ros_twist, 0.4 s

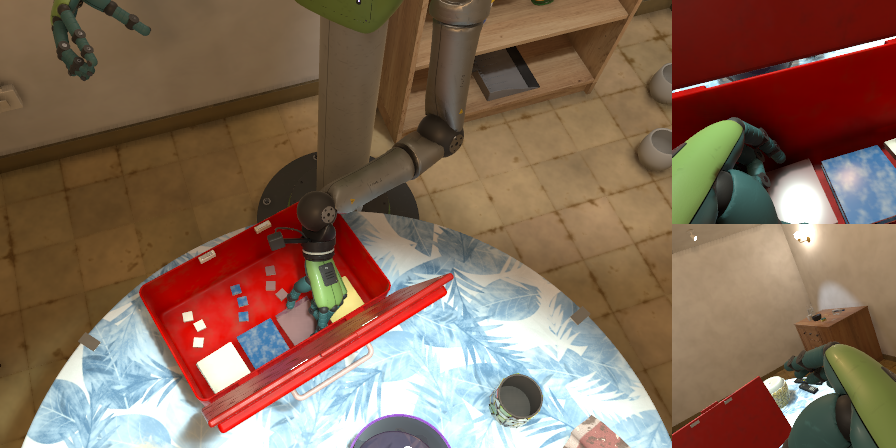R 540 -115 528, 10 93 -37, 96 1 30, 96, tips 15 -12 123, 21 106 124, 4 106 125, -13 107 122, -28 104 102. L 605 241 40, 43 -18 -88, -40 -92 0, 43, tips 15 -7 125, 15 -86 126, 6 -44 73, -10 -40 65, -21 -39 56. Camera 1008 498 1310, -43 -21 -88, -51 86 4

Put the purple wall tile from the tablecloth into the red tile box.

right_twist: {linear: {x: 0.000, y: 0.000, z: 0.000}, angular: {x: 0.00, y: 0.00, z: 0.00}}
right_gripper: {position: 0.096}
right_thumb: {thumb_x: 0.000, thumb_y: 0.000, thumb_z: 0.000}
right_index: {index_x: 0.000, index_y: 0.000, index_z: 0.000}
right_middle: {middle_x: 0.000, middle_y: 0.000, middle_z: 0.000}
right_ring: {ring_x: 0.000, ring_y: 0.000, ring_z: 0.000}
right_little: {little_x: 0.000, little_y: 0.000, little_z: 0.000}
left_twist: {linear: {x: -0.003, y: -0.002, z: 0.194}, angular: {x: 0.00, y: 0.00, z: 0.00}}
left_gripper: {position: 0.052}
left_thumb: {thumb_x: 0.000, thumb_y: 0.004, thumb_z: 0.000}
left_index: {index_x: -0.001, index_y: -0.005, index_z: 0.000}
left_middle: {middle_x: 0.000, middle_y: 0.000, middle_z: 0.000}
left_ring: {ring_x: 0.000, ring_y: 0.000, ring_z: 0.003}
left_little: {little_x: -0.001, little_y: -0.001, little_z: 0.006}
